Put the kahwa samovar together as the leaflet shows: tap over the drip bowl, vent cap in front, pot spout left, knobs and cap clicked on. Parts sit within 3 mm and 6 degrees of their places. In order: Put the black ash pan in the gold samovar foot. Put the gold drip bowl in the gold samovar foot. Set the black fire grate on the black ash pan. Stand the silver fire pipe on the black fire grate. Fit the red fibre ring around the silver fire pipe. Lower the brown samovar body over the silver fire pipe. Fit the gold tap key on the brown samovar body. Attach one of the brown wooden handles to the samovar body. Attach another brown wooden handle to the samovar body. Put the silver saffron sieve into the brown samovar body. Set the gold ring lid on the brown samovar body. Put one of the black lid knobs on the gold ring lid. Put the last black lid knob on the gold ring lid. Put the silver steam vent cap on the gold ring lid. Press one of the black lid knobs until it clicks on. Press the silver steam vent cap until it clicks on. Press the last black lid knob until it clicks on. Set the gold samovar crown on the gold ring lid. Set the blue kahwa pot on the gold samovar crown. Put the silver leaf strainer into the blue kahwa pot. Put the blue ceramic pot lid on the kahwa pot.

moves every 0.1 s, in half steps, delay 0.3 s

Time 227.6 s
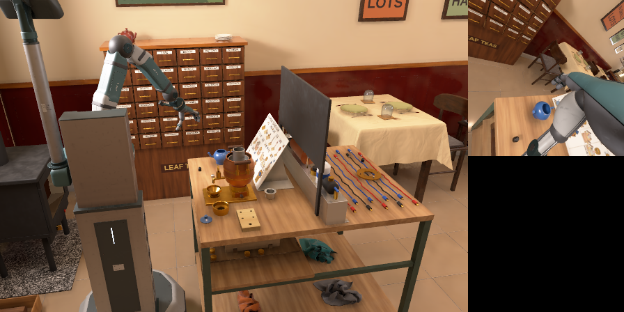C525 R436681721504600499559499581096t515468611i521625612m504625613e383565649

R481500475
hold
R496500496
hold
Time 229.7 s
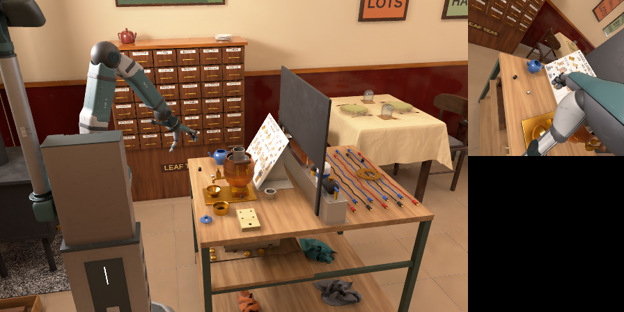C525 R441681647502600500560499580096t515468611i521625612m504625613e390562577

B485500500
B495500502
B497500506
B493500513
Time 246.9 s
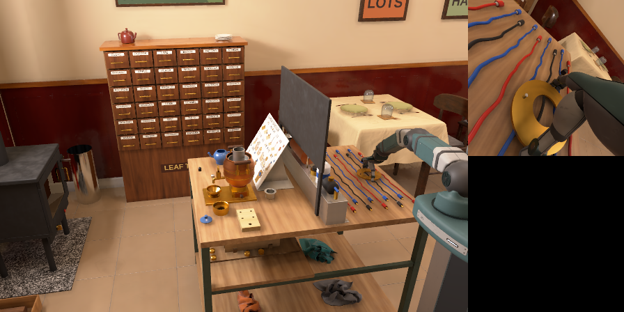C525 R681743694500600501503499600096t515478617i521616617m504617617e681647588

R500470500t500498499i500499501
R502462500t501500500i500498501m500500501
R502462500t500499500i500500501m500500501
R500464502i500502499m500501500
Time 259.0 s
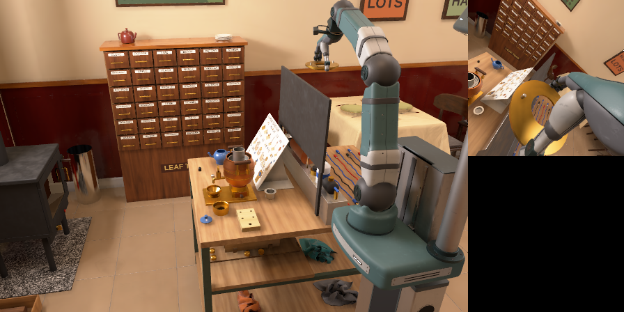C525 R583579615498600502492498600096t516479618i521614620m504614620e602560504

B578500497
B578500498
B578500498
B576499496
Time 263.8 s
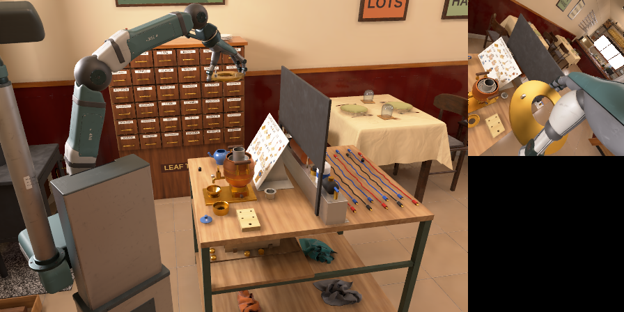C525 R495579573501600502585498553096t516480618i521614620m505614619e404560506

B545496429
B543496432
B540496437
R500500500 B538497443
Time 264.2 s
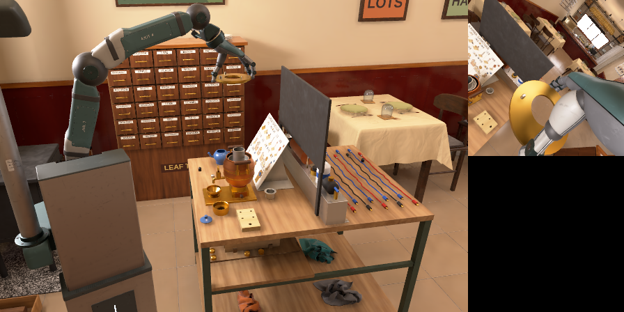C525 R501579565501600502595498532096t516480618i521614620m505614619e397560521

B534497450
Rt502517505i499481506m499498500 B531498455
B526498462
B523498469
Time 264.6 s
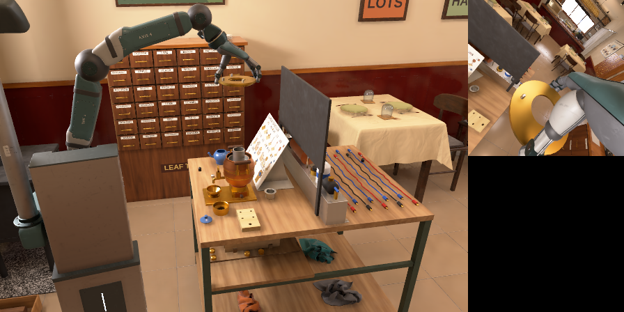C525 R504579557502600502599498513096t516480618i521614620m505614619e394560534

R500498500 B519499475
B515499481
Rt499517505 B510499487
R500500498 B506499490
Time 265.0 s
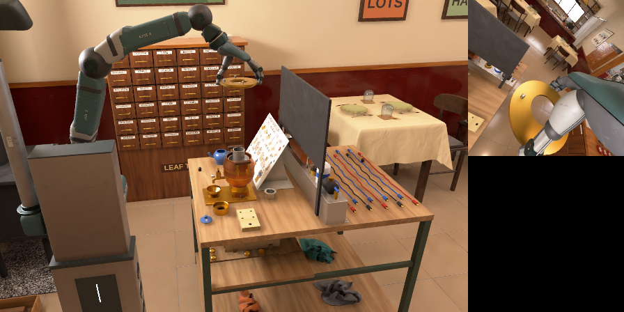C525 R506579552502600501600498500096t517480618i521614620m504614619e393560545

hold
hold
R500498500
hold
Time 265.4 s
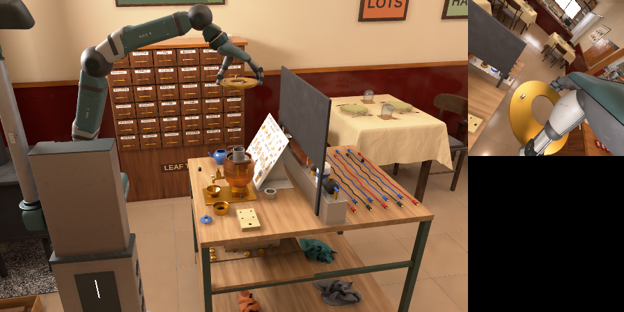C525 R506579551502600501600498498096t516480618i521614620m504614619e393560548

hold
hold
hold
hold
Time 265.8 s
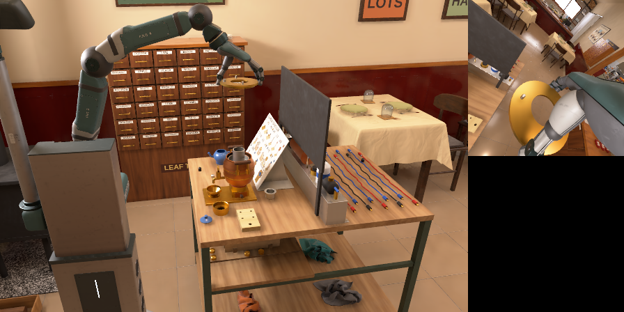C525 R506579551502600501600498498096t516480618i521614620m504614619e393560548

hold
B500500500
B503500500
B510500501
B520500502
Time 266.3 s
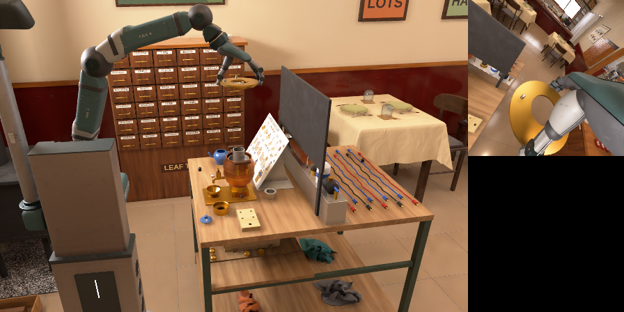C525 R506579551502600501600498497096t516480618i521614620m504614619e393560548

B531500507
B540501511
B549501512
B556502511
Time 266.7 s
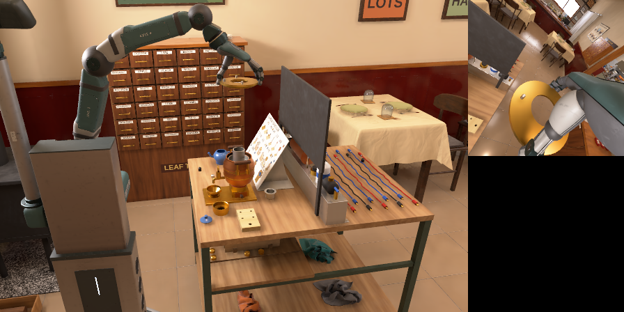C525 R505579554502600502600498496096t516480618i521614620m504614619e393560551

B562502510
B566502509
B570502506
B572502506
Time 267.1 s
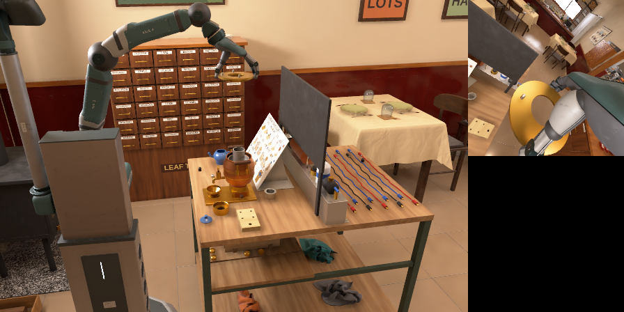C525 R503579577502600502600498498096t516480618i521614620m504614619e391560570

Rt499517505m501498501 B572502505
B571502504
B567502503
B563502502
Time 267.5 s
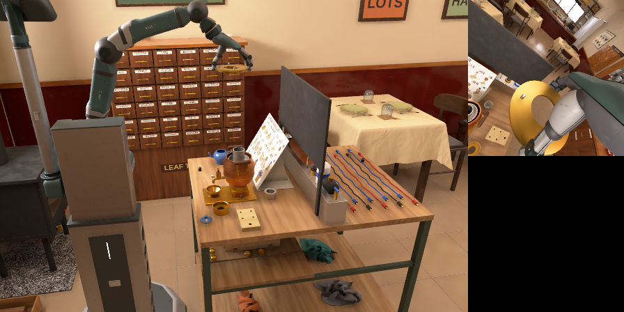C525 R498579613502600502600498500096t516480618i521614620m504614619e385560607

B557501500
B549501499
B541501499
B532501500
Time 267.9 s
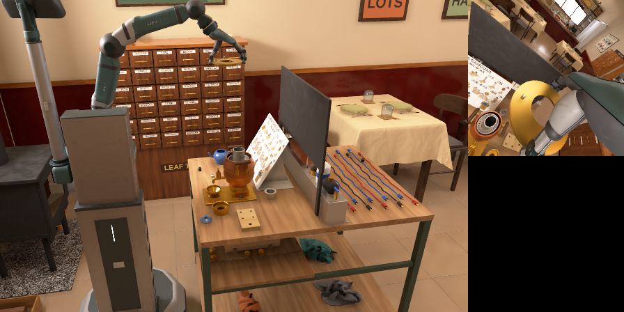C525 R493579641502600501600498501096t515480618i521614620m505614620e381560633

B522501499
B511501499
Rt502517505
hold
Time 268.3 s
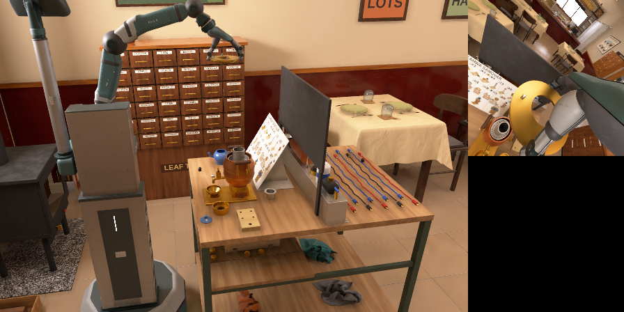C525 R491579654502600501600498501096t515480618i521614620m505614620e379560645

hold
hold
R502522500 B500500500
R506550494
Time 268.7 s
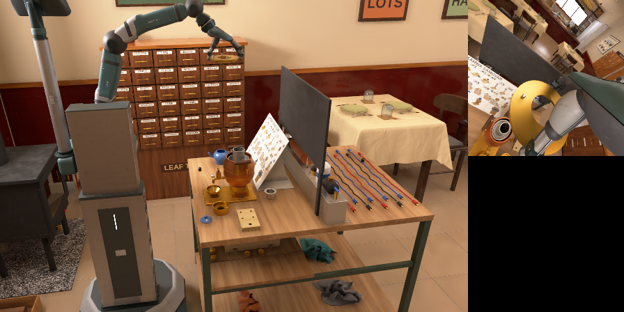C525 R491579654502600502600498501096t516480618i521614620m505614620e378560647

R512578495
R516594495500502500500
R516606493
R517610491500502500500
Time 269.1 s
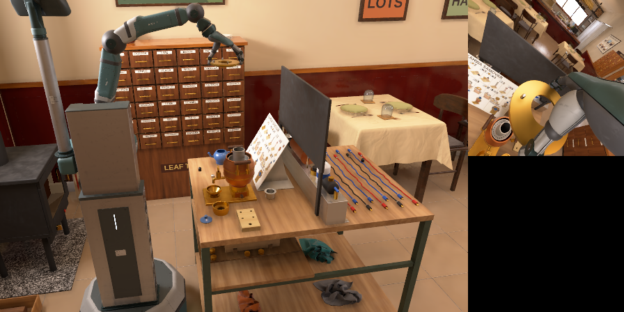C525 R492585654502600501600498501096t516480618i521614620m505614620e377560647

R519612491502504498500
R520612493
R520612493
R519610491500502500500
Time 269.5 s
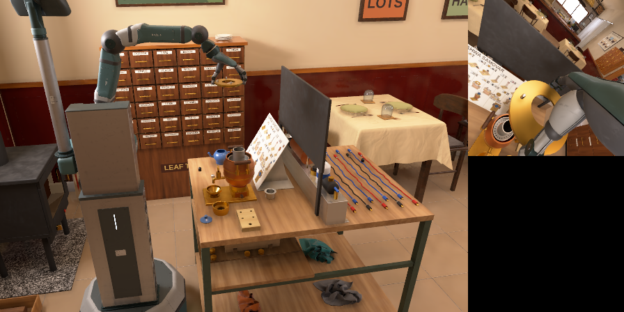C525 R496611652502600502600498499096t516480618i521614620m505614620e377560647

R519610491
R519610491500502498500
R520610491500502498500
R519610491502504500500
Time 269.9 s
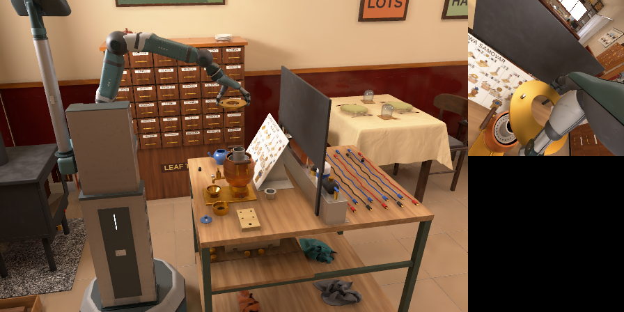C525 R499631651502600502600498497096t516480618i521614620m505614620e382561647

R517608491
R514602493
R510588495500500498500
R506574496
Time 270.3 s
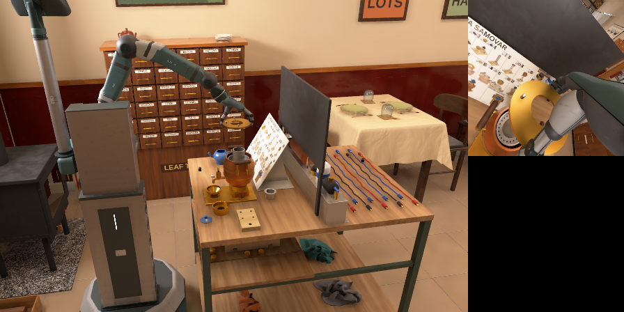C525 R504654649502600503600498495096t516480618i521614620m505614620e392565647

R502556498
R500538498
R500520500
hold
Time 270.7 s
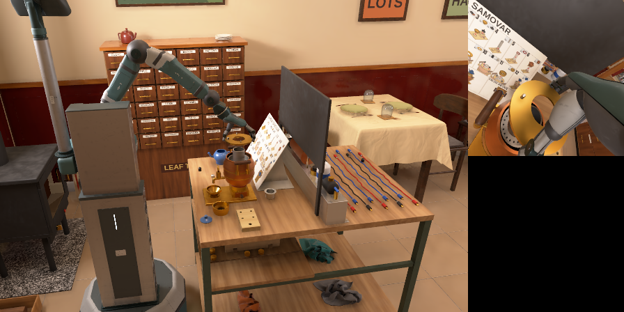C525 R506673649503600503600497495096t516480618i521614620m505614620e403571646

hold
hold
hold
hold
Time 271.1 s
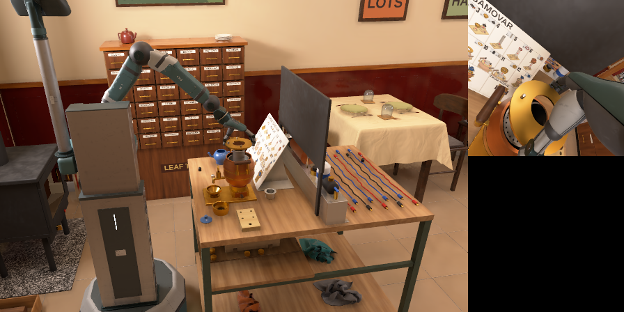C525 R506676649503600503600497495096t516480618i521614620m505614620e405571646

R500502498
R500508496500502500500
R500510496
R500510498
R498510498
R498512498
